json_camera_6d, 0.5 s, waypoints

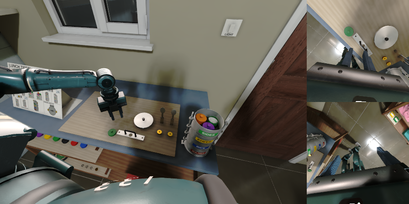R 448 172 161, -1 73 68, 62 54 -57, 110. L -175 68 588, 1 73 68, 92 -27 29, 30. Base. Head 23 43. Camera 615, 0 -73 -68
{"right": {"position": [0.448, 0.172, 0.161], "rotation": [0.784, -0.419, 0.457, 0.620, 0.539, -0.570], "gripper": 0.110}, "left": {"position": [-0.175, 0.068, 0.588], "rotation": [-0.395, -0.624, 0.675, 0.919, -0.272, 0.286], "gripper": 0.030}, "base": [0.000, 0.000, 0.000], "head": [0.401, 0.750]}

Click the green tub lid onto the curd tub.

{"right": {"position": [0.448, 0.173, 0.161], "rotation": [0.784, -0.419, 0.457, 0.620, 0.538, -0.570], "gripper": 0.110}, "left": {"position": [-0.233, 0.126, 0.652], "rotation": [-0.492, -0.596, 0.635, 0.871, -0.338, 0.358], "gripper": 0.030}, "base": [0.000, 0.000, 0.000], "head": [0.398, 0.749]}
